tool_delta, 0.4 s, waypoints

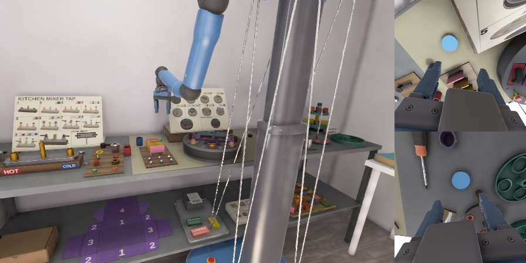R 669 269 1446, 0 100 0, 75 0 66, 67. L -200 231 1214, 0 100 0, 95 0 -31, 68. Base. Camera 422, 1 28 96, 100 -4 0

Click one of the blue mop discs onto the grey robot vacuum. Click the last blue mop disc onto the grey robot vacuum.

R497502603500500500500 L497462614500500500500 B500500500
